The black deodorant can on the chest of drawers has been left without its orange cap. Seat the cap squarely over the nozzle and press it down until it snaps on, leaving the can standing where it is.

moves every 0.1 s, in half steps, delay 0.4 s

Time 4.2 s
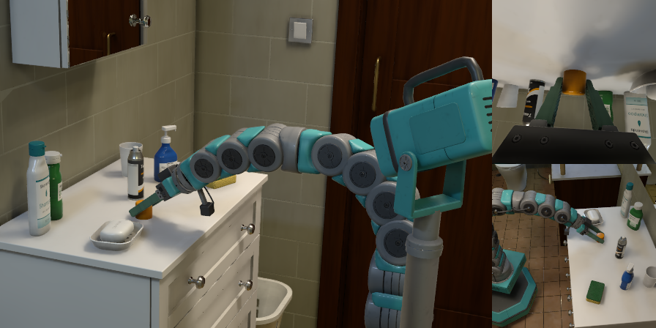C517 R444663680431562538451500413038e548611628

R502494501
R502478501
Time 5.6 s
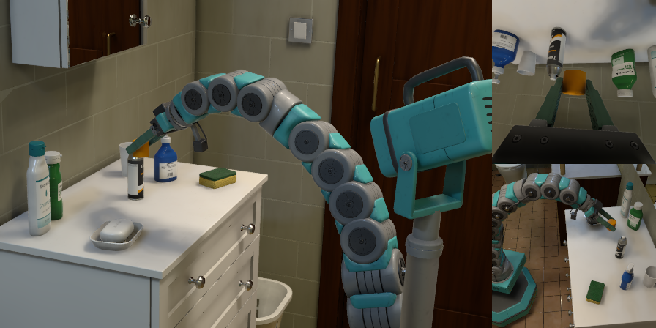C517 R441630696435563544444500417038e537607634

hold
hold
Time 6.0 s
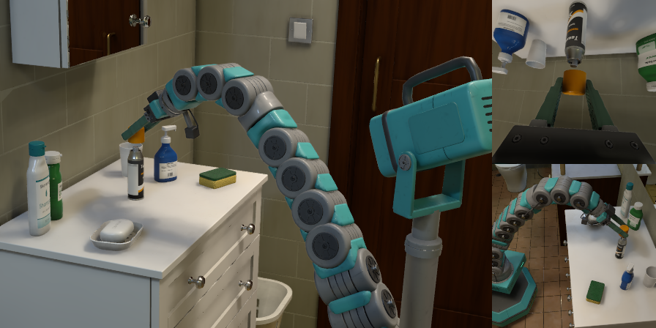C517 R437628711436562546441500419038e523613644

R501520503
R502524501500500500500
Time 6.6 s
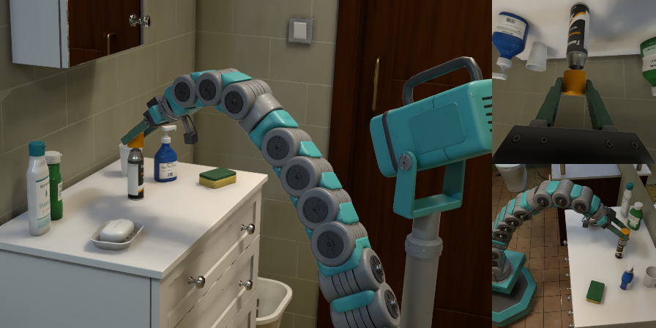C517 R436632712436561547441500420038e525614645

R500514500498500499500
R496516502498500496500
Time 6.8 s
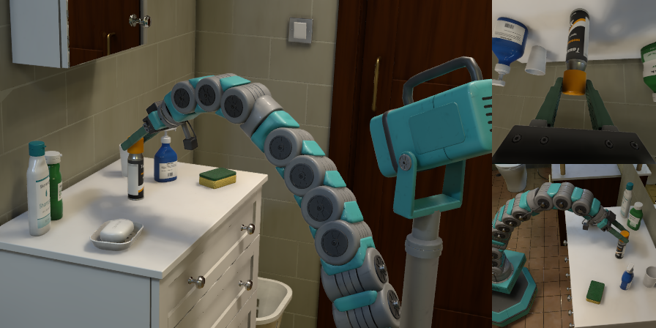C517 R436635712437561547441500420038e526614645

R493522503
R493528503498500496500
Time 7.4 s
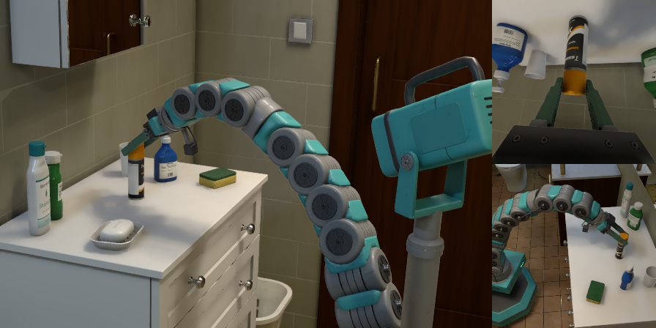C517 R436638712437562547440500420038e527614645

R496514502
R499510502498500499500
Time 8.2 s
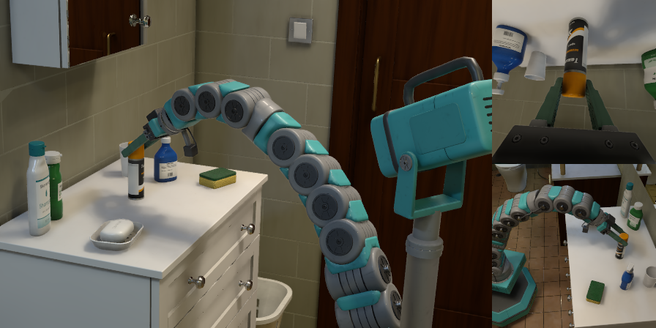C517 R436639712437562547440500420038e527614645

hold
R504496500500500500527
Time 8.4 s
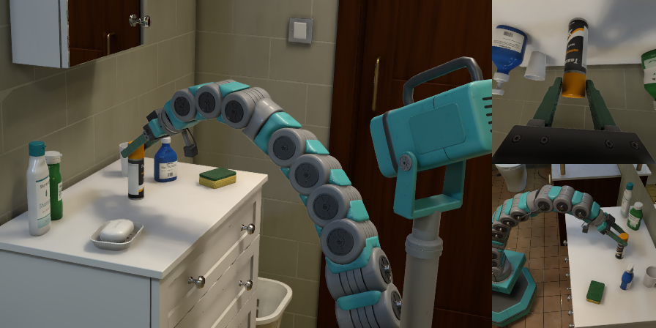C517 R436639712437562547440500420046e528614645

R509490496
R519482488
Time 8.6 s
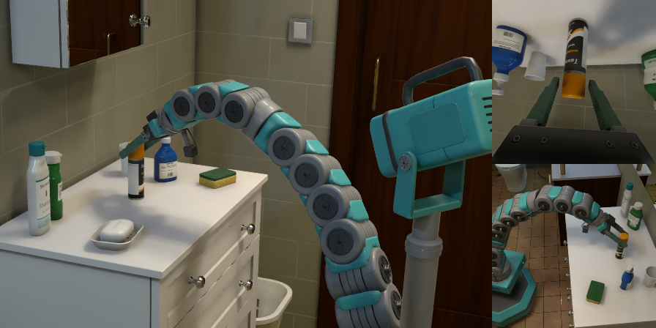C517 R436639712437562547440500420053e528614645

R531470479
R541460471
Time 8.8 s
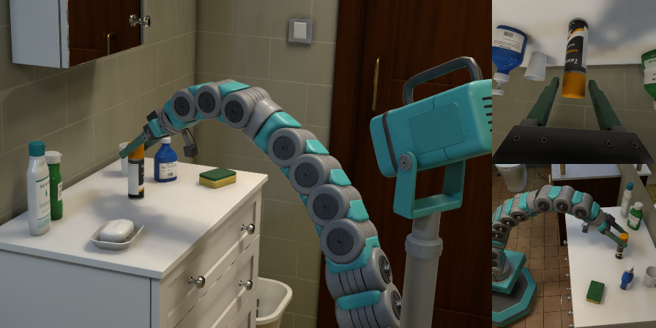C517 R436639712437562547440501420057e528614645

R545456469
R544458470
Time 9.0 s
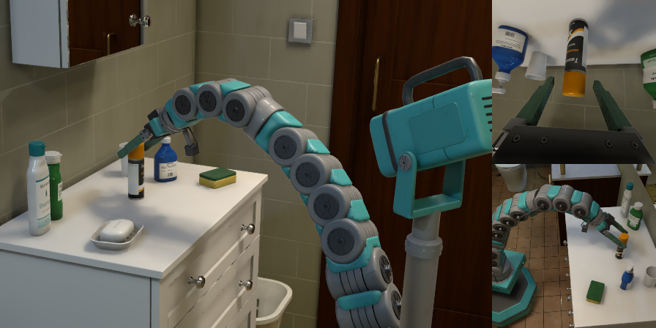C517 R438638711437562547440501420075e528613644

R533468476
R522478483
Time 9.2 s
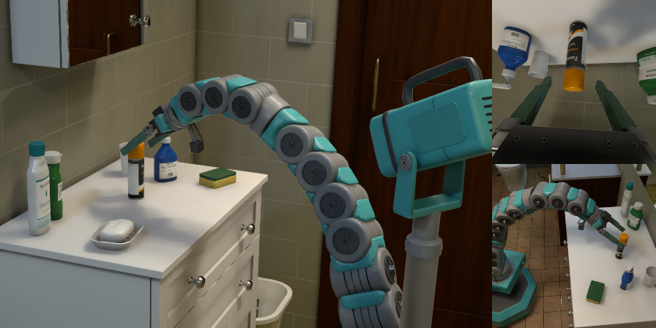C517 R441635709437562547440501420080e531611643

R512488491
hold
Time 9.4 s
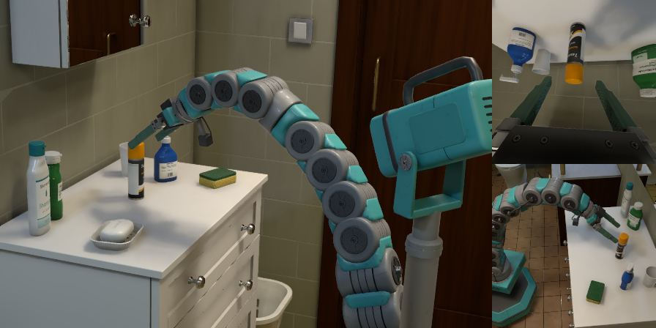C517 R446630705437562547440501420080e536608640

hold
hold
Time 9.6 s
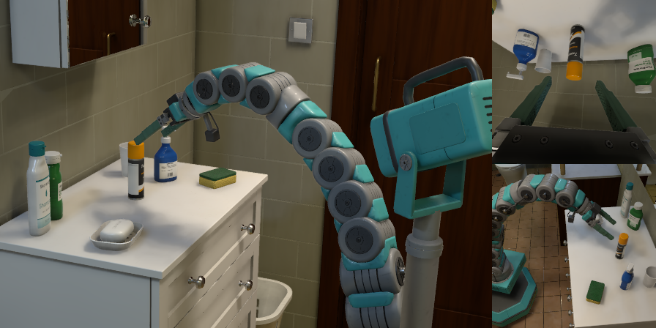C517 R449627703437562547440501420080e539606638

hold
hold
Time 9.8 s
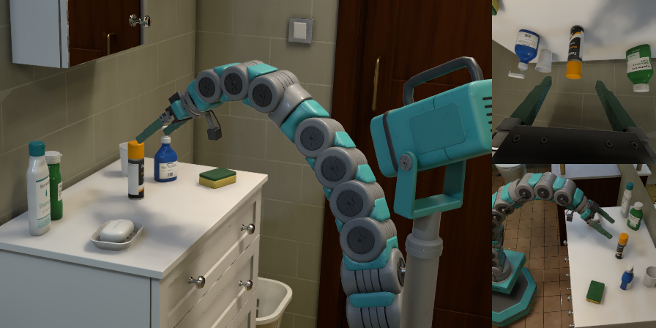C517 R450626702437562547440501420080e540606637

hold
hold
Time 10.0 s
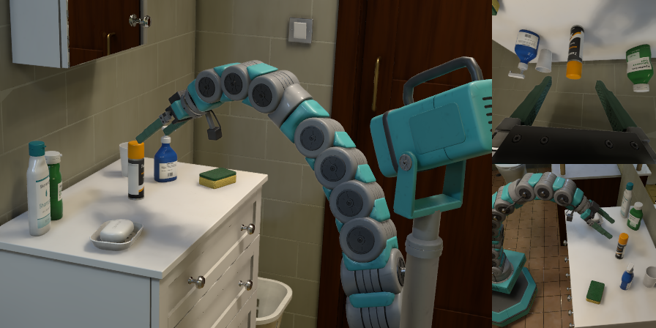C517 R450626702437562547440501420080e540606637

hold
hold
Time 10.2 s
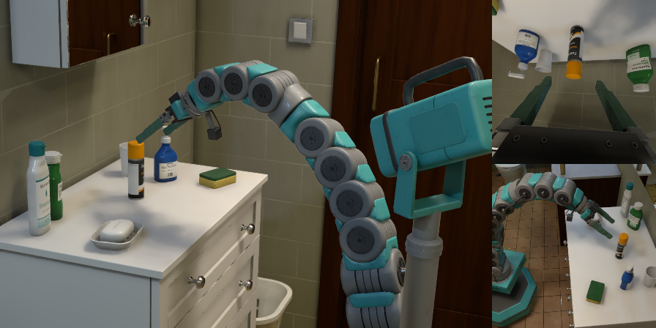C517 R450626702437562547440501420080e540606637

hold
hold
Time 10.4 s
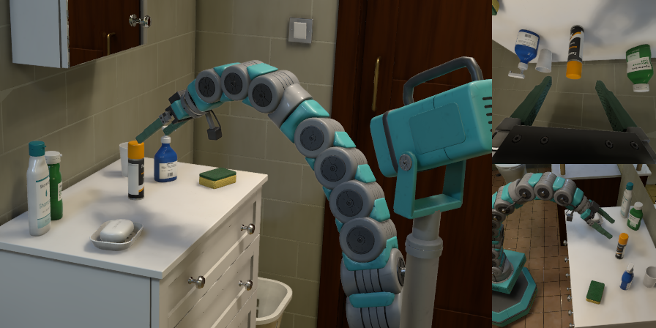C517 R450626702437562547440501420080e540606637

hold
hold
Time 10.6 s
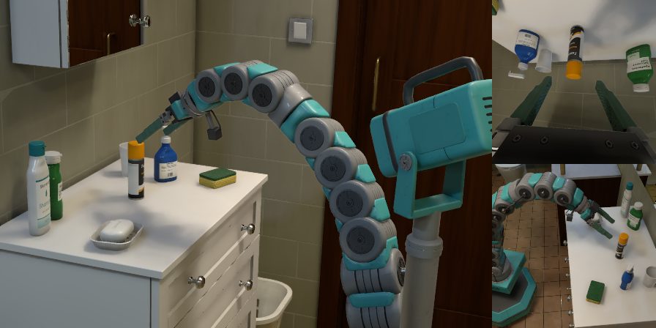C517 R450626702437562547440501420080e540606637

hold
hold
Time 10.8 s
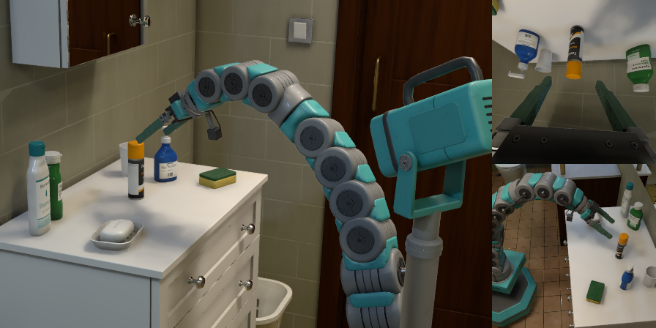C517 R450626702437562547440501420080e540606637

hold
hold
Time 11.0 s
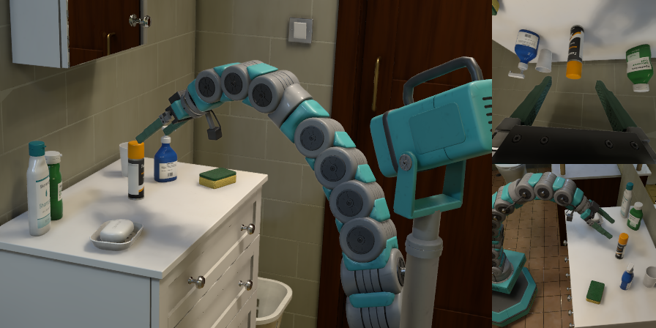C517 R450626702437562547440501420080e540606637

hold
hold
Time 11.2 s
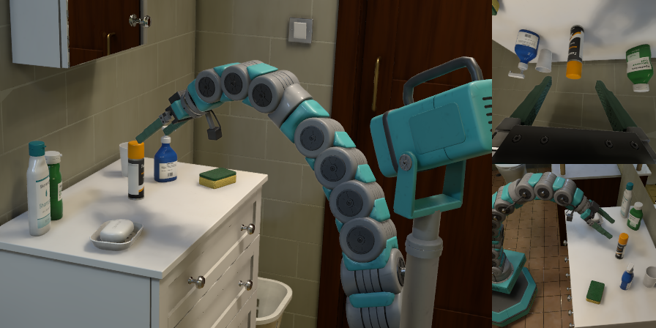C517 R450626702437562547440501420080e540606637

done
